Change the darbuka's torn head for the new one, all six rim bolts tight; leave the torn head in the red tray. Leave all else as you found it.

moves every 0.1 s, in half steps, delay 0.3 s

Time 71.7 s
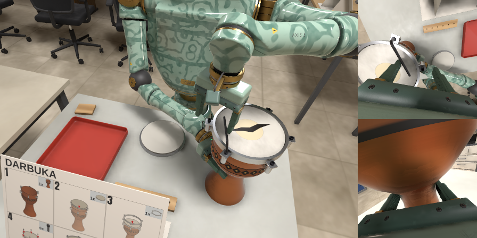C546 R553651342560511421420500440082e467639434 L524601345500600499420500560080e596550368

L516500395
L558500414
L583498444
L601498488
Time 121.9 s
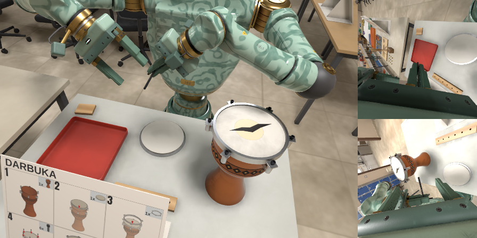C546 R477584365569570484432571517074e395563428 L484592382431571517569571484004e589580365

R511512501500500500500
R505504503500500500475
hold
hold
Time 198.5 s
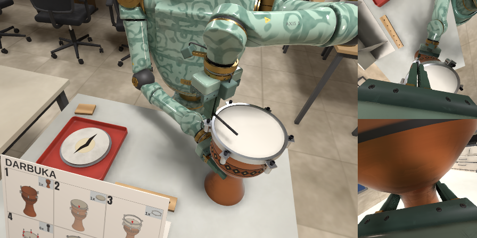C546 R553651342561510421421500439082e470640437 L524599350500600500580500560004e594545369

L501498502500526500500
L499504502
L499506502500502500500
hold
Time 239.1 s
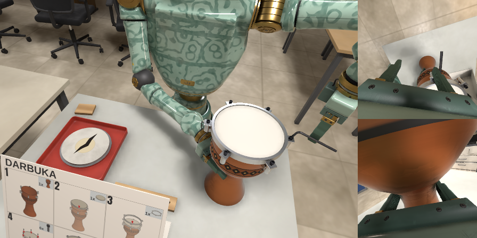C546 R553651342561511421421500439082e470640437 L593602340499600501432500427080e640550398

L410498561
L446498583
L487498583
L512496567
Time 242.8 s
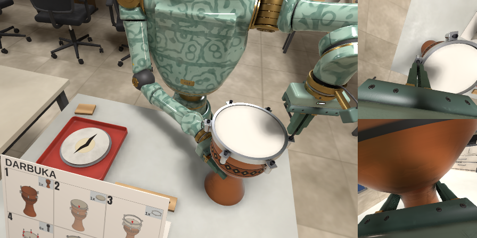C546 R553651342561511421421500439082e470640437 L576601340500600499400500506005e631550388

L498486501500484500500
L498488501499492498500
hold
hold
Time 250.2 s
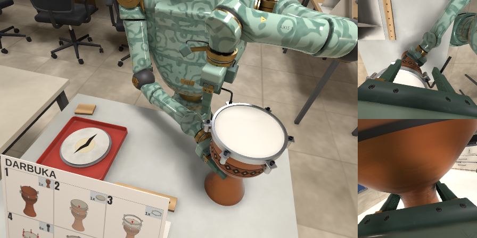C546 R553651342561510421421500439082e470640437 L531601368500600499545501590080e603554370

L570500406
L521500383
L466500387
L418500422
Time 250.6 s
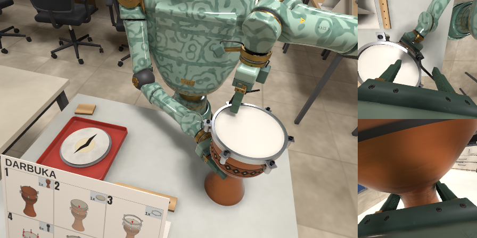C546 R553651342561511421421500439082e470640437 L548601364499600500545500590080e618556376

L385500472
L388500530
L414498582
L463498607e487484500
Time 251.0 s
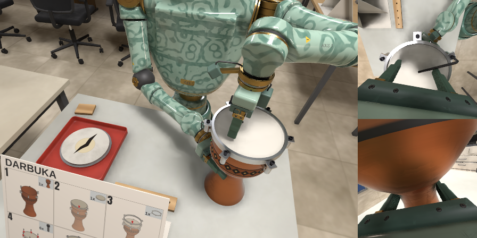C546 R553651342561511421421500439082e470640438 L536601344500600501545499590080e603557369

L512498609e526488509
L556498588e562496519
L589498559
L604498519
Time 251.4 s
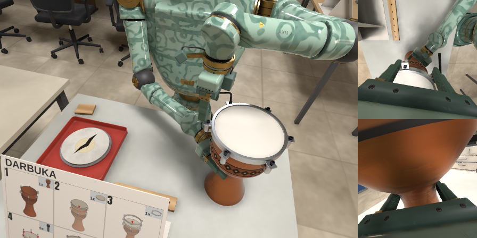C546 R553651342561510421421500439082e470640437 L525601361500600500545500590080e596554368

L607500472
L579500424
L537500387
L481500382
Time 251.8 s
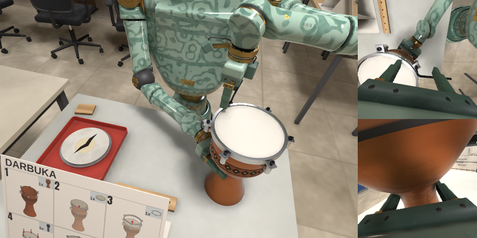C546 R553651342561511421421500439082e470640437 L543601369499600499545501590080e612554373

L429500404
L396500454
L383500512
L404498564
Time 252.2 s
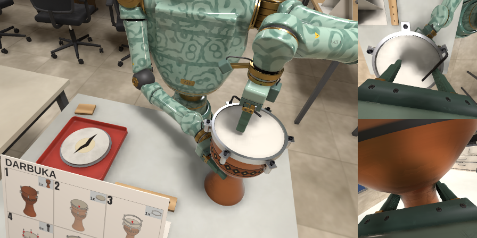C546 R553651342561511421421500439082e470640438 L546601348500600501544499590080e616558374

L446498606
L498498613
L542500598
L576498565e576502525
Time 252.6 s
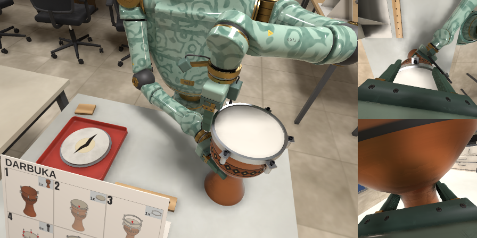C546 R553651342561510421421500439082e470640438 L526601353500600500544499590080e597556367

L599498531
L603500494
L586500460
L555498440
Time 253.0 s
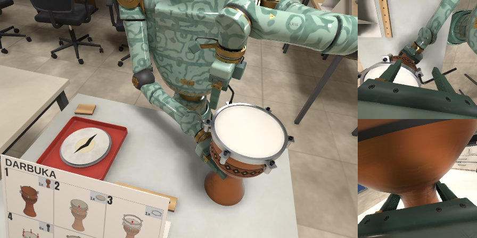C546 R553651342561510421421500439082e470640437 L535601370500600499545501590080e605553370

L524496434
L504496444
L492494461
L488494481
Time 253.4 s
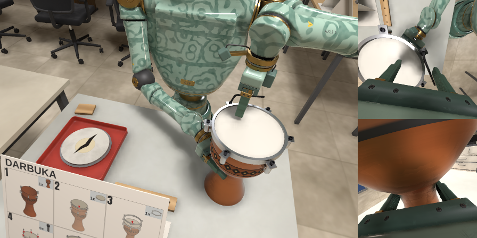C546 R553651342561511421421500439082e470640437 L550601361499600500545500590080e620557377

L487492498
L491494513
L494496529
L492500548504498507500
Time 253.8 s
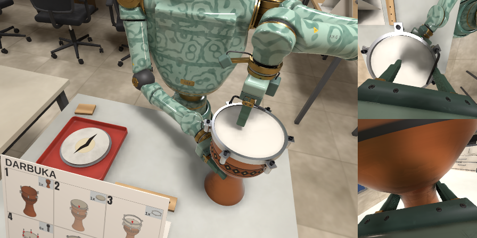C546 R553651342561510421421500439082e470640437 L549601354500600501545500590080e617557375

L480506566510498520500
L479508561511500524500
L488504535
L497500509504500505500
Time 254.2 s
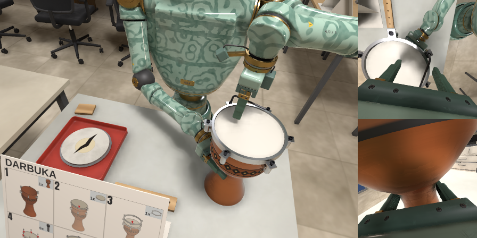C546 R553651342561510421421500439082e470640437 L547600361497600502544500590080e618556376

hold
hold
L501500502500500500460
L501500502500500500460
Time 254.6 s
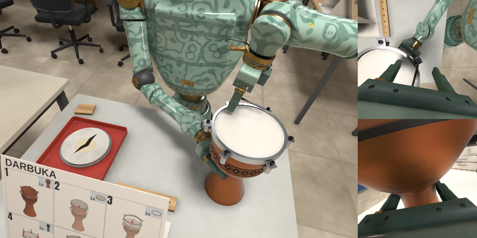C546 R553651342561510421421500439082e470640437 L545601367488599506544500590080e621559377

L501498502500500500460
L501498502500500500460
hold
hold
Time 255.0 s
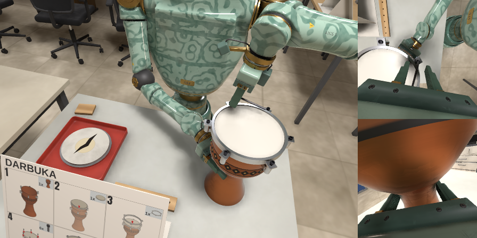C546 R553651342561510421421500439082e470640437 L545601367488599506544500590026e621560377

L498500499497524497500
L493498498493566492500
L491498497488600487500
L489498497484612488500
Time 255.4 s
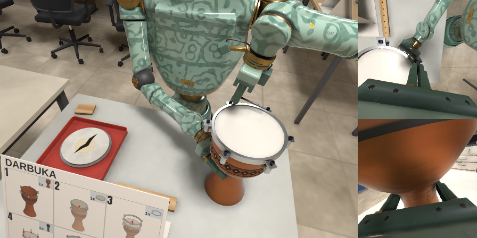C546 R553651342561510421421500439082e470640437 L545601367488599506545500589004e622559378

L491498498488588493500
L496500501493546498500
L498500501
hold
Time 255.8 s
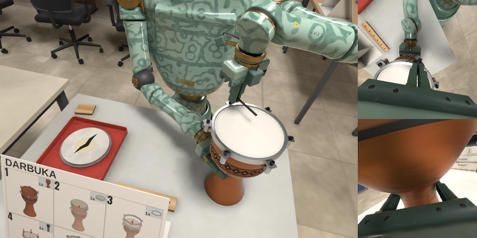C546 R553651342561510421421500439082e470640437 L543601367500600502591500542004e615560373

hold
L499500502500520500500
L499500502500534500500
L499500502500528500500
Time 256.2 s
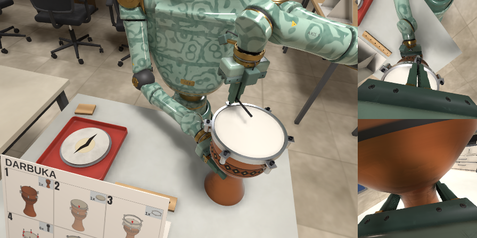C546 R553651342561510421421500439082e470640437 L543601366500600500595500532005e613561373

hold
L499500502499506498500
hold
L501500502499500498500e499508498
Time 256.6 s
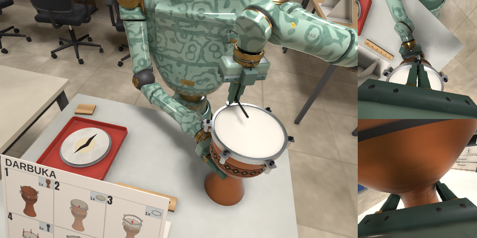C546 R553651342560510421421500439082e470640438 L543601366499600500598501518005e613563372

L502498501500486500500
L502498501500472500500
L504492501499474498500
L502486501499484498500
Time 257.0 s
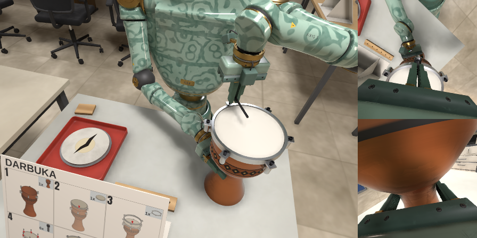C546 R552651342560510421421500439082e470640438 L543601366500600500598500521005e613563372

L502486501
L501494502500498500500
hold
hold
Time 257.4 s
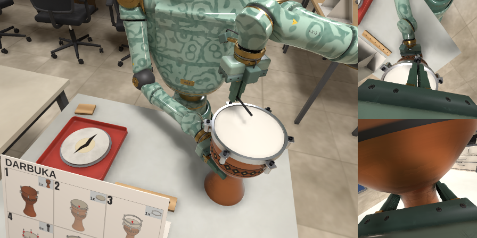C546 R553651342560510421421500439082e470640438 L543599366500600500594500533004e613561373

L500490500500484500500
L503482495500464500500
L506482479500436500500
L510488464500414500500
L513494452499402498500
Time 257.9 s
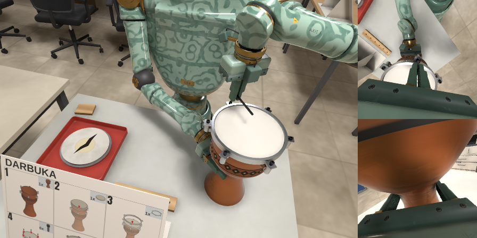C546 R553651342561510421421500439082e470640438 L543598366500600500591500541004e614558373

L514496450498398499500
L516498449498396499500
L516498447498394501500
L516498447498394501500
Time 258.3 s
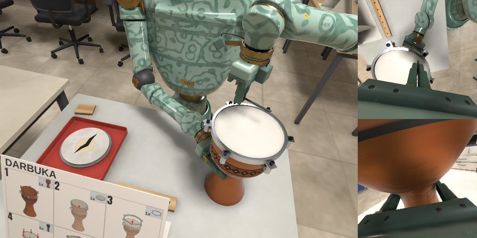C546 R553651342561510421421500439082e470640438 L545596360500600501558499581004e615553375

L514498450498394499500
L514498450499396498500
L514498448500396500500
L516498447498396501500
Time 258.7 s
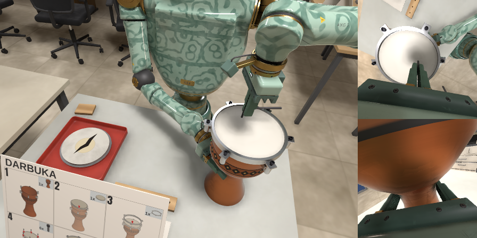C546 R553651342561510421421500439082e470640437 L549596347500600500477500597004e615547376

L516496449498394499500
L516496449498394499500
L514498448498396499500
L514498450498396501500
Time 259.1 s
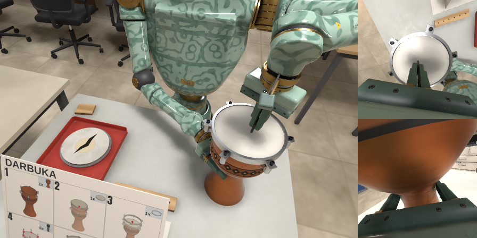C546 R553651342561510421421500439082e470640437 L551596338500600501422499562004e612544376

L515500452500398500500
L513504461499412498500e479500492
L508510472498428499500e489510491
L504512486498450499500e499510496
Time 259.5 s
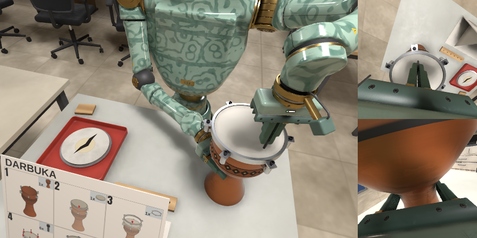C546 R553651342561510421421500439082e470640437 L554596327500600500400500491004e607539376

L501512496498468501500
L500506500500486500500
L501502502500496500500
hold
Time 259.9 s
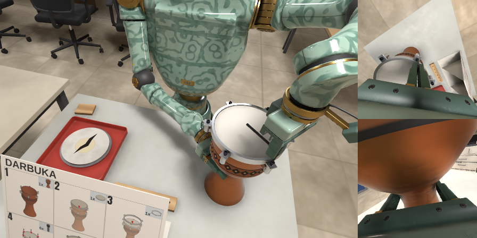C546 R553651342561510421421500439082e470640438 L556597320500600500419500441004e604540374

hold
hold
hold
L501500502
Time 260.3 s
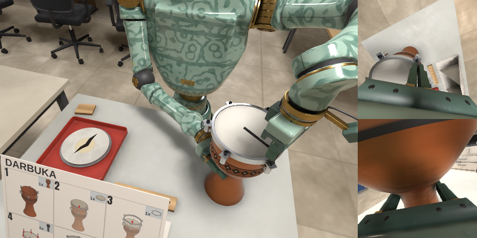C546 R553651342561510421421500439082e470640437 L556598320500600500423500436004e604540374

L503502503
L503504503
L503506503
L501506502
L500506500
L500506500
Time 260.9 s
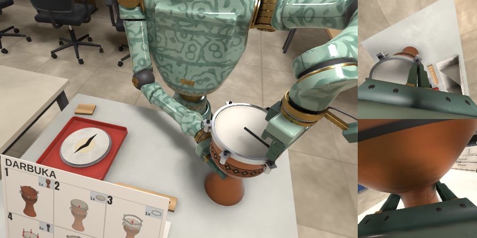C546 R553651342561510421421500439082e470640437 L557599320500600500423500436004e605541374

hold
hold
L501496502
L501492502500502500500
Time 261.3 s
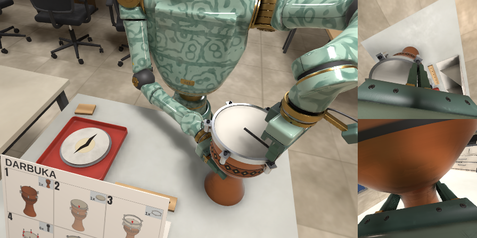C546 R553651342561510421421500439082e470640437 L557600320500600500423500436004e605541374

L501490504500518500500
L501492504500534500500
L501504504500528500500
L501512502
hold
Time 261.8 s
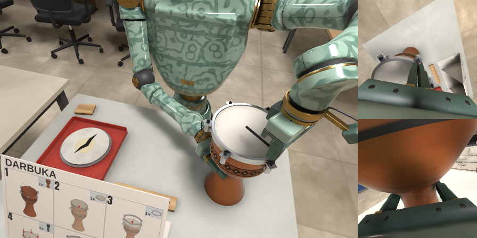C546 R553651342561510421421500439082e470640438 L557599321500600500418500443004e605541374

hold
L500496500
L500492500502504501500
L501490502500520500500
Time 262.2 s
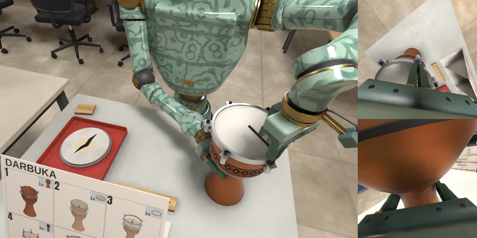C546 R553651342561510421421500439082e470640438 L557600321500600499413500450004e606542374

L502494501498534501500
L502502501498526501500
L501510502
L499510502
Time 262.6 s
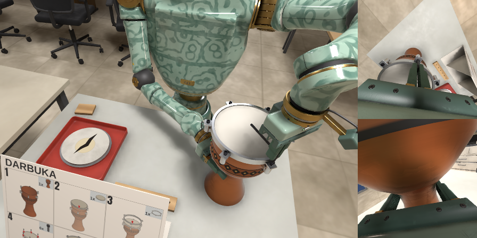C546 R553651342561510421421500439082e470640438 L557599321500600500409500459004e606542374

hold
hold
L500502500
L500496500502494499500
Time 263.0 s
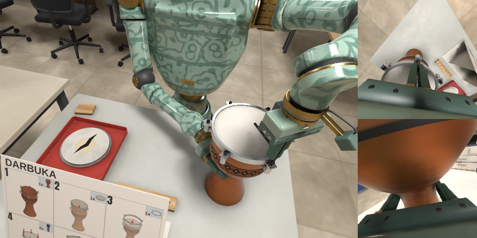C546 R553651342561510421421500439082e470640437 L558599321500600499406500466004e607544374

L498494499502462499500
L496496499500432500500
L498502499498446501500
L500506500498478501500
L501506502500496500500
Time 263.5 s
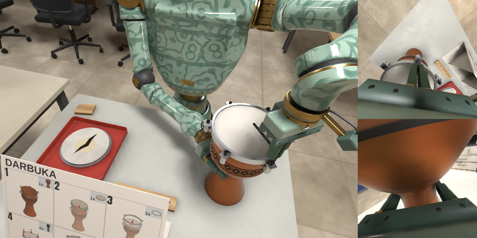C546 R553651342561510421421500439082e470640438 L557599320500600500410500457004e606543374

hold
hold
L502500501500520500500
L503496503500536500500
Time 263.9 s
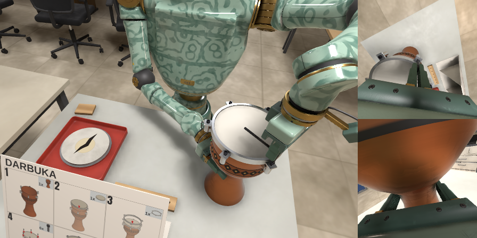C546 R553651342561510421421500439082e470640437 L557599320500600500423500436004e605541374

L503500503500530500500
L501504502
L499506502
hold
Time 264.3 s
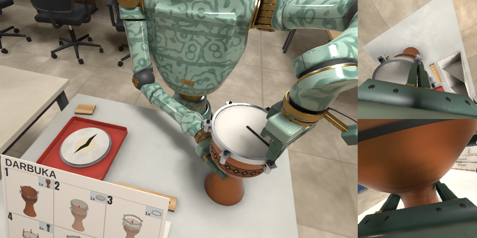C546 R553651342561510421421500439082e470640438 L557599320500600500416500446004e606542374

L501500502
hold
L501500502500500500540
L501500502500500500540
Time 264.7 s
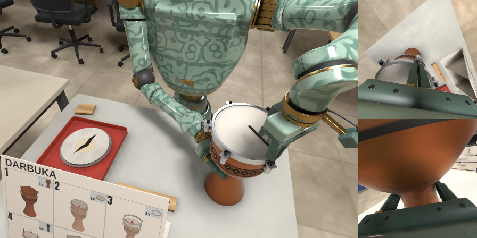C546 R553651342561510421421500439082e470640437 L557600321500600499413500450004e606543374

L500500500500500500540
L500498500500500500540
hold
hold
